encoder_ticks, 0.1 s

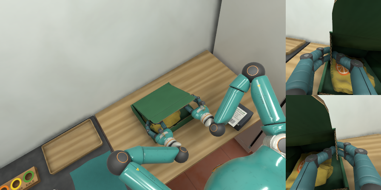R joints 135 56 -112 143 -164 105 43, 533 -113 158, 98 -3 -18, -5 -99 -11, 0, tips 0 0 143, 12 14 146, -12 16 146. L joints 135 55 -113 143 -164 105 42, 535 117 157, 98 5 -17, 6 -100 7, 0, tips 0 3 143, 12 -13 146, -12 -12 145. Torso joints 365. Base. Camera 53 297 1189, 52 -19 -83, -53 -83 -15
3582,2681,778,3676,187,3240,2539,0,0,0,143,12,14,146,-12,16,146,3586,2677,761,3673,179,3248,2525,0,0,3,143,12,-13,146,-12,-12,145,365,0,0,2048

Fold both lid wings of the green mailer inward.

3626,2653,713,3675,193,3240,2591,0,0,10,137,12,3,143,-12,9,143,3630,2649,700,3672,184,3248,2577,0,0,-6,138,12,1,140,-12,-8,143,364,0,0,2048
